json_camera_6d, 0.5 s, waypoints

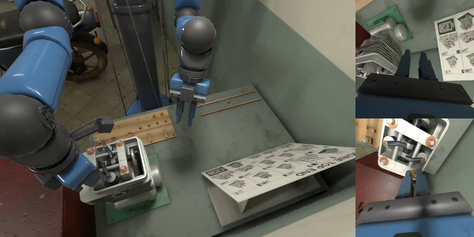R -197 130 403, -1 54 84, 80 51 -32, 12. L 20 2 521, -11 84 53, 97 21 -13, 23. Base. Camera 714, 1 -54 -84
{"right": {"position": [-0.197, 0.130, 0.403], "rotation": [0.601, -0.668, 0.439, 0.799, 0.508, -0.321], "gripper": 0.012}, "left": {"position": [0.020, 0.002, 0.521], "rotation": [0.221, -0.504, 0.835, 0.969, 0.212, -0.129], "gripper": 0.023}, "base": [0.000, 0.000, 0.000]}

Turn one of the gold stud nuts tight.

{"right": {"position": [-0.197, 0.131, 0.404], "rotation": [0.991, 0.115, -0.066, -0.132, 0.830, -0.541], "gripper": 0.007}, "left": {"position": [0.020, 0.002, 0.521], "rotation": [0.221, -0.504, 0.835, 0.969, 0.212, -0.129], "gripper": 0.023}, "base": [0.000, 0.000, -0.001]}
